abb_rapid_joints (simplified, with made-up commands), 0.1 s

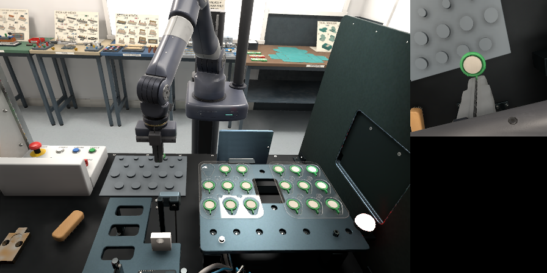R joints 20 47 76 0 56 -20, 541 -174 161, 0 -1 -100, -1 100 -1, 1. Torso joints 573. Base. Camera 1140 -66 646, -83 4 -56, 3 100 4
MoveAbsJ [19.8,47.3,76.4,-0.4,56.1,-20.2], v10, fine, tool0;
g_MoveTo 1.3;
Set_torso [572.5];
Set_base [0.0,0.0,0.0];

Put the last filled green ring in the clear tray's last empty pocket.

MoveAbsJ [14.4,45.7,75.6,-0.1,58.6,-14.9], v300, fine, tool0;
g_MoveTo 0.3;
